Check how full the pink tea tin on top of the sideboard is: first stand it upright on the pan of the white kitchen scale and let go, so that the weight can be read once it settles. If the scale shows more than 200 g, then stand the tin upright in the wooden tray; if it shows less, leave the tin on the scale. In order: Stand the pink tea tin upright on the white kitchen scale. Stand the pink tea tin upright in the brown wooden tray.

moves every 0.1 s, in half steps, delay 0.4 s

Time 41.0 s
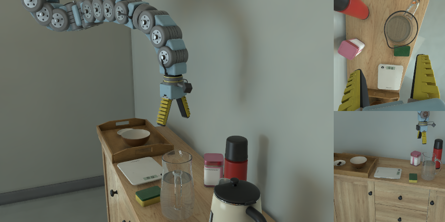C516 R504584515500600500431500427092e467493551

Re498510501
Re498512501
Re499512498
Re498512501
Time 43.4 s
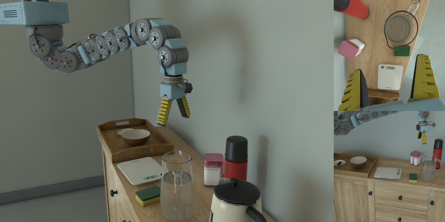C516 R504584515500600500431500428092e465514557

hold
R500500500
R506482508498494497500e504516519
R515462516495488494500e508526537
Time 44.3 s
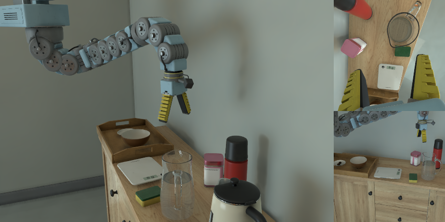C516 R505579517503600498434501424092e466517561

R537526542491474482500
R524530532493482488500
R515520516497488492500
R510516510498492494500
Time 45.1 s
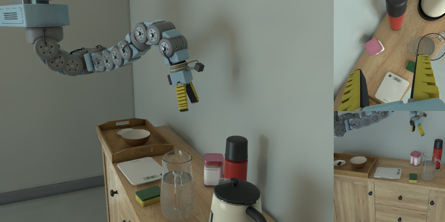C516 R519576532526596490464500407092e465527579

R509520508498494494500
R508522511499492496500
R507526510499494496500e475594456
R507530510498494494500e474592452
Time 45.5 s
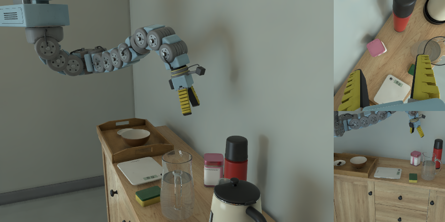C516 R521580534530595490469500405092e463531581

R509538516499492496500e472578459
R509540518499490496500e474562469
R508532511500492493500e480542480
R514536512500492493500e480544480
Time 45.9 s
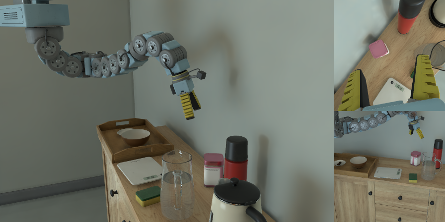C516 R523584536534594490472500404092e461539580

R515558516500488493500e475558476
R517572520500486490500e468572471
R517580522499488488500e468586461
R516578518499488488500e470588460
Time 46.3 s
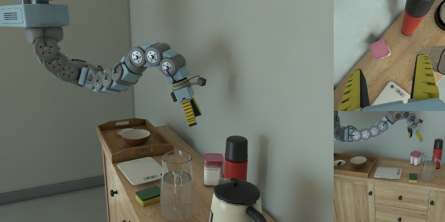C516 R525592539538592491478500402092e456553573

R510562517501490492500e481566474
R507542510502492493500
R506518505
hold
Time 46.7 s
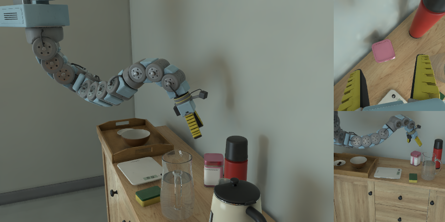C516 R528606543543590493486499401092e451568567

hold
R513516500
R527536502
R536552508
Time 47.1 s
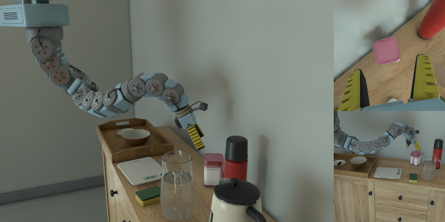C516 R530616545548588496492500400092e448578564

R540560507
R539558506
R533554500
R523542500
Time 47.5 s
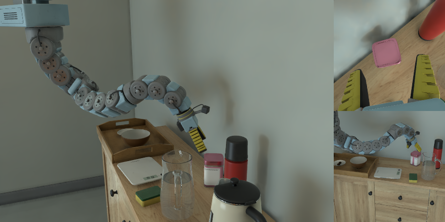C516 R533620545548588497492500400092e451579566

R516528501
R508516501
hold
hold
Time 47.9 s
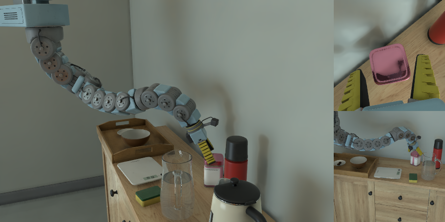C516 R542633546547588498493501400092e459583572

R500502500
R500502500500500500460
R500500500500500500460
R500500500500500500460
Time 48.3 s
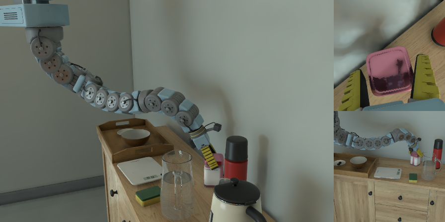C516 R544637546548588497492500400092e461584573

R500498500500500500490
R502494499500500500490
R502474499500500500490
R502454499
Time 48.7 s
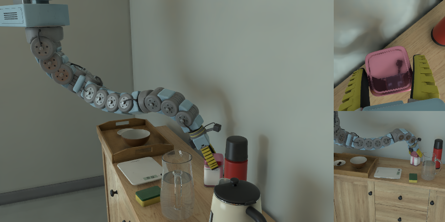C516 R544637546548588497492500400085e461584573

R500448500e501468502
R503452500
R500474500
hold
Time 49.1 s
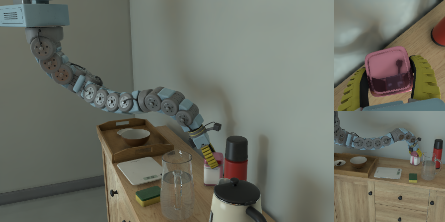C516 R544635546548588496492500400078e461583573

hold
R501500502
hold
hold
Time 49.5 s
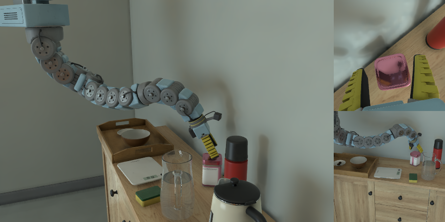C516 R544626546548588496492500400086e462577573

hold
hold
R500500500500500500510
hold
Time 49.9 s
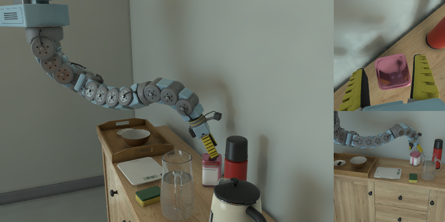C516 R544626546548588497492500400086e462577573

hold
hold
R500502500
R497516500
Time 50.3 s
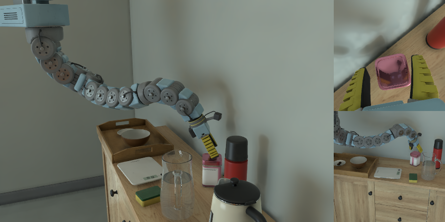C516 R544626546548588496492500400080e462577573

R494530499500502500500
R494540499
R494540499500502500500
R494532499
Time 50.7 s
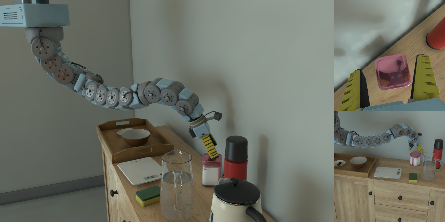C516 R544626546548588497492500400092e462577573

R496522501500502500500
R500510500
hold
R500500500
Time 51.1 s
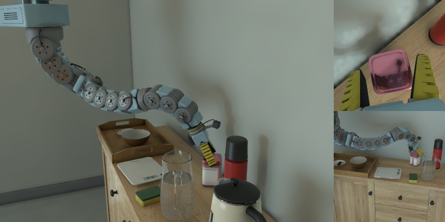C516 R542635546547588496491500400092e460582573

hold
R500500500500500500460
R500500500500500500460
R500500500500500500460
R500500500500500500460
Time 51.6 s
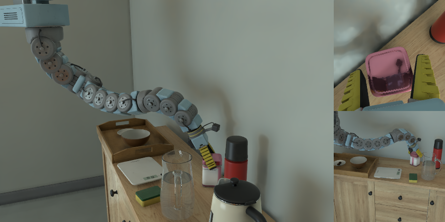C516 R542637546547588496490500400092e460584574

R500492500500500500490
R500472500500500500490
R502454499499500498490
R503446498
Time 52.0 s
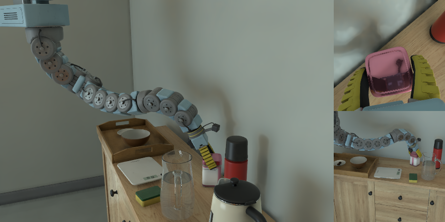C516 R542637546547588496490500400078e460584574

R503450500
R503472500
R500492500
R500498500
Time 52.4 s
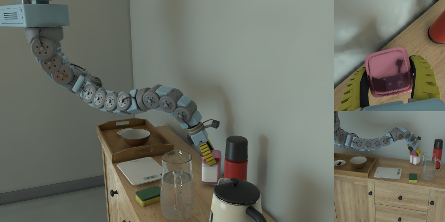C516 R542634546547588496490500400078e459582573

hold
R500498500
R486498505500494500500
R467498512500488500500
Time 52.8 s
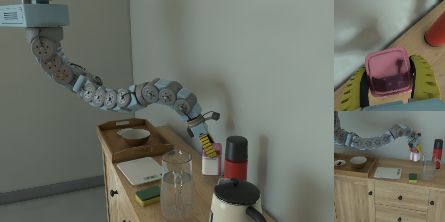C516 R542626546548588495490500400078e460579573

R447498520502478499500
R429502528503470500500
R420500533503466500500e419522446
R416500535503464500500
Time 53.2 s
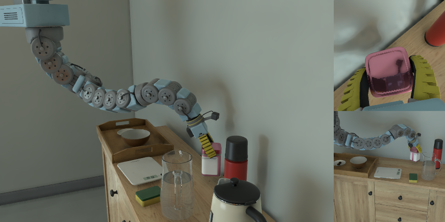C516 R541626547548588496492500400078e458580572

R415500536502464503500
R414500535504464502500
R416502535503464500500
R414502532504462502500e432506466
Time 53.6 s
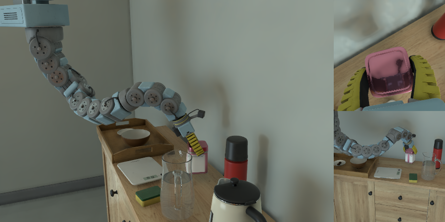C516 R526626553548587505511499401078e442586562

R415498534504462502500
R417498532501464502500e438496474
R415500536501464502500
R414500535503464500500e438492481
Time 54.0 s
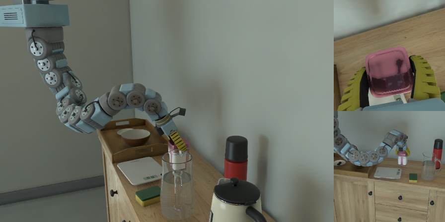C516 R507626561545588516537498407078e425591553

R418500534503464500500
R421504532502468503500
R438512527502474503500e460512497
R458526517501482502500
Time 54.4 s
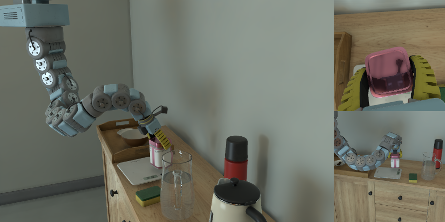C516 R488626569539588528560499420078e410591547

R478530507501490502500
R493524500
R500512497
R500504500
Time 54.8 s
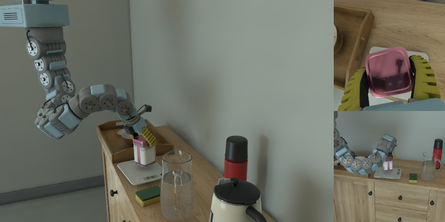C516 R472627576531588536577499436078e399591545

hold
hold
R500500500500500500510
hold
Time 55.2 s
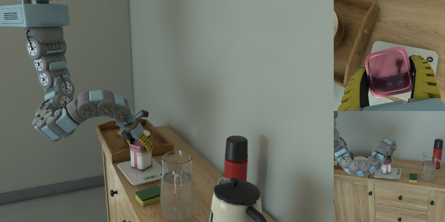C516 R469633577529588538580500439078e397594546

hold
hold
hold
R494484492
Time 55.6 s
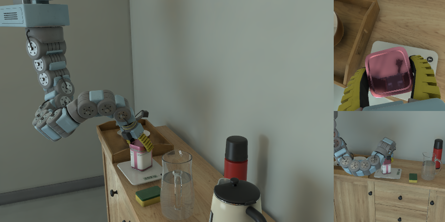C516 R469633577529588538580500439080e397594546

R488464484
R486456478
R487458482
R493474490
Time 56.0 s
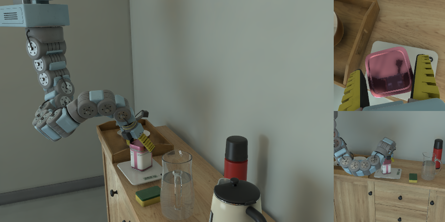C516 R469633577529588538580500439092e397594546

R498490497
hold
hold
hold
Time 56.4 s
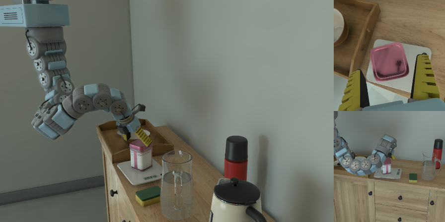C516 R466624573529588538579500439092e395590542

hold
hold
hold
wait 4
R505514506
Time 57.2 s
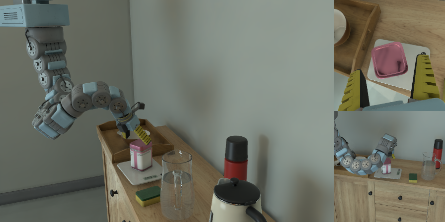C516 R466623573529588538580500439092e395589542

R510526513e498510511
R510532517e498512514
R509534516
R510528513
R507520510
hold
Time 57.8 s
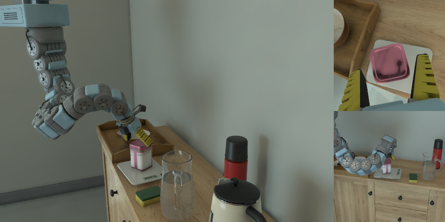C516 R467626574529588538580500440092e396590543

R500502500500502500500
hold
hold
R500500500500500500460
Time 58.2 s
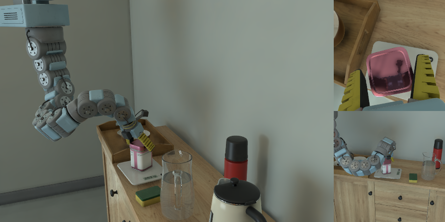C516 R469633577529588538580500439092e397594546

R500500500500500500460
R500500500500500500460
R500502500500500500490
R500496500500500500490
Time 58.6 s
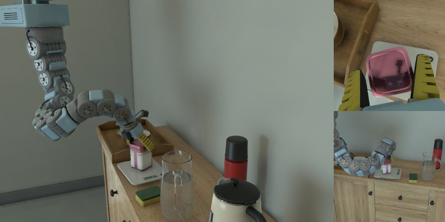C516 R469633577529588538579500439092e397594546

R500476500500500500490
R500456500
R500448497
R502452499
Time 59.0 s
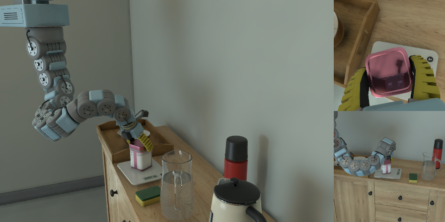C516 R469633577529588538579500439078e396594546

R503470500
hold
R500498503
Re496496501
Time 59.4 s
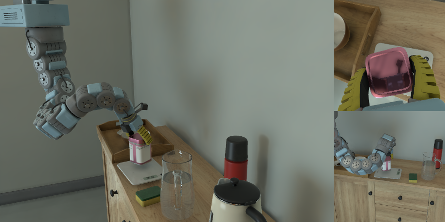C516 R468624577529588538579500439077e398590544

hold
R501496502
R500484517500496500500
R500470537500492500500
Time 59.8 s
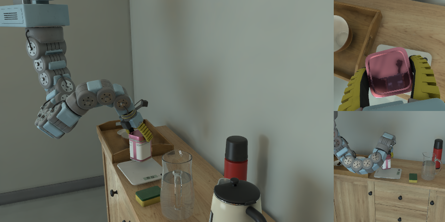C516 R469622577529588538579500439077e399589543

R500462560500488500500e518456501
R500458580502484499500
R500468590502480499500
R499480598503478500500
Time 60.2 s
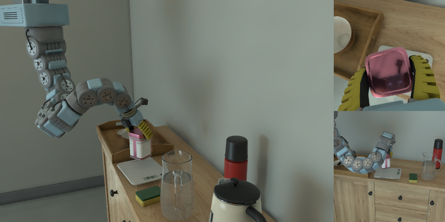C516 R469619580528588538580500440077e400588543

R500490603501478502500
R500496603500478500500
R500498603502480499500
R498498604503480500500e538468541
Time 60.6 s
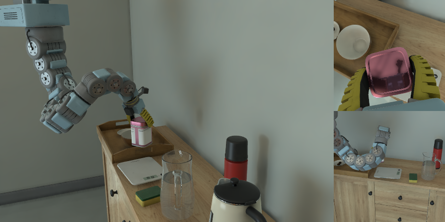C516 R469612598524588541587499451077e407581546

R498498601501478502500
R498496601500478500500e549484556
R498496604502480499500
R498498601502480499500
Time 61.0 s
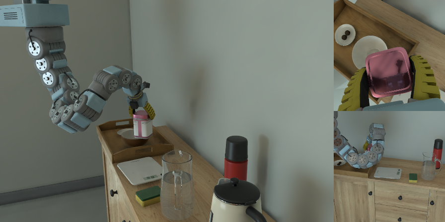C516 R468611621517588545594500466077e420583557

R501498602502480499500
R500498603500480500500
R499504598499480498500
R498512591500482497500
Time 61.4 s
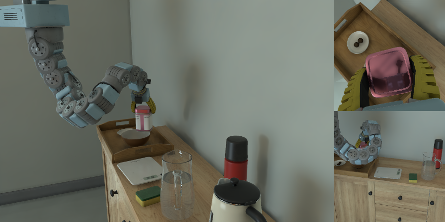C516 R468611644508588547598500482077e431579569

R498532571502486499500
R500552547500490500500
R500562523e481526514
R500560507500500497500e475520496
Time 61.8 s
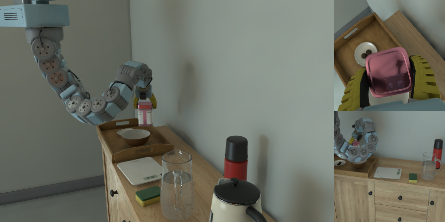C516 R468612666501588548600500498077e443582589

R502554496
R501548494e482536499
R502536496
R503526498
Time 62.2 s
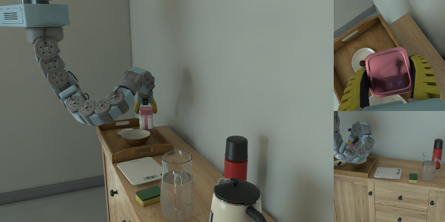C516 R467624676497588548600501505077e444589599

hold
R499502498
hold
hold
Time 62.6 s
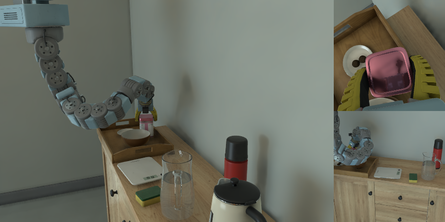C516 R468634676498587548600500504077e439595599

R499502498500500500510
hold
hold
hold
R502498499
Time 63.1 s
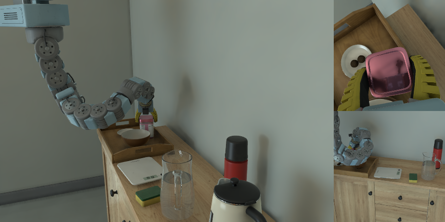C516 R468635676498587548600500504077e439596599

R502482489
R502462479
R502444469e514462475
R504430465e516450468
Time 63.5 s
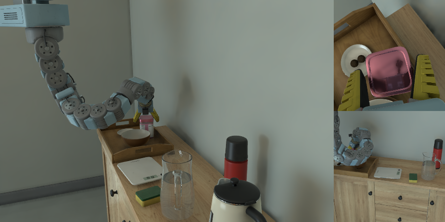C516 R467635675498587548600500504092e439596599

R504426462
R502432463e515444466
R501444472
R503456478
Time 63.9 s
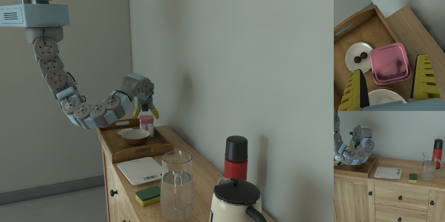C516 R467628671498588548600500504092e440592595

R500476490
hold
hold
hold
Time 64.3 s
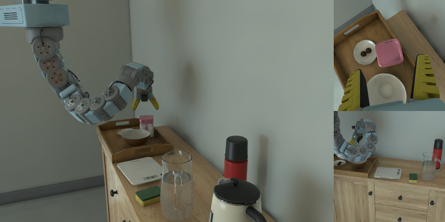C516 R468614664499588548600500504092e442580588

hold
hold
hold
hold
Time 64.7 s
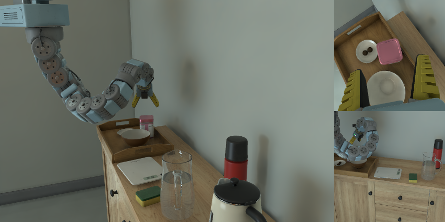C516 R468610662498587548600500504092e443579587

hold
hold
hold
hold
